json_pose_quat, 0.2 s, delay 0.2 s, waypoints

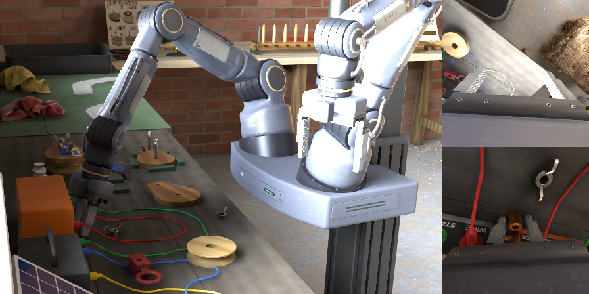R 610 -55 22, 33 9 -94, -26 97 0, 36. L 259 402 286, 0 0 -100, -39 92 0, 110. Base. Camera 1042 1470 695, -44 -85 -29, -89 45 3
{"right": {"position": [0.610, -0.055, 0.022], "rotation": [0.174, -0.130, 0.976, 0.021], "gripper": 0.036}, "left": {"position": [0.259, 0.402, 0.286], "rotation": [0.001, 0.198, -0.980, 0.001], "gripper": 0.110}, "base": [0.000, 0.000, 0.000]}

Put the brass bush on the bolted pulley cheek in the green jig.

{"right": {"position": [0.609, -0.055, 0.023], "rotation": [0.170, -0.130, 0.977, 0.021], "gripper": 0.000}, "left": {"position": [0.260, 0.402, 0.286], "rotation": [-0.003, 0.193, -0.981, 0.002]}, "base": [0.001, 0.000, 0.000]}
